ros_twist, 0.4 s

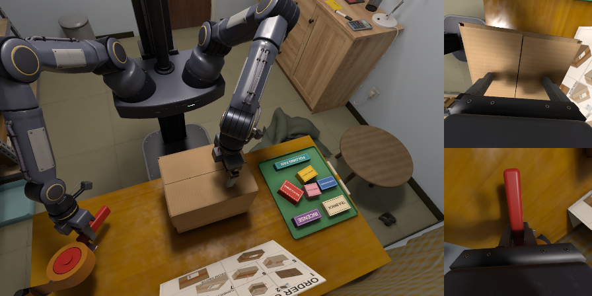R 564 -390 105, 37 8 -92, 54 79 29, 22. L 529 69 236, 0 -9 -100, 100 1 0, 109. Base. Camera 838 -96 918, -47 23 -85, 34 94 7

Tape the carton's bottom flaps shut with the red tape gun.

right_twist: {linear: {x: 0.029, y: 0.046, z: 0.039}, angular: {x: 0.34, y: -0.26, z: -0.61}}
right_gripper: {position: 0.000}
left_twist: {linear: {x: 0.000, y: 0.000, z: 0.000}, angular: {x: 0.00, y: 0.00, z: 0.00}}
left_gripper: {position: 0.110}
cmd_vel: {linear: {x: 0.000, y: 0.000}, angular: {z: 0.000}}
